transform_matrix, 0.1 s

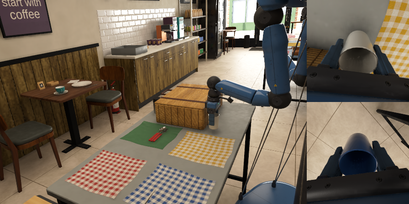R 329 -420 904, 0 0 -100, 19 98 0, 59. L 310 285 869, 0 0 -100, -42 91 -1, 59. Base. Camera -510 1225 1451, 78 -52 -34, -57 -82 -7
right matrix: -0.982 0.189 0.000 0.329 0.189 0.982 -0.004 -0.420 -0.001 -0.003 -1.000 0.904; gripper: 0.059
left matrix: -0.906 -0.423 0.005 0.310 -0.423 0.906 -0.004 0.285 -0.003 -0.005 -1.000 0.869; gripper: 0.059
base: 0.000 0.000 0.000

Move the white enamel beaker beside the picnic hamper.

right matrix: -0.982 0.188 0.000 0.329 0.188 0.982 -0.004 -0.420 -0.001 -0.004 -1.000 0.904; gripper: 0.056
left matrix: -0.906 -0.423 0.004 0.310 -0.423 0.906 -0.004 0.285 -0.002 -0.005 -1.000 0.895; gripper: 0.056
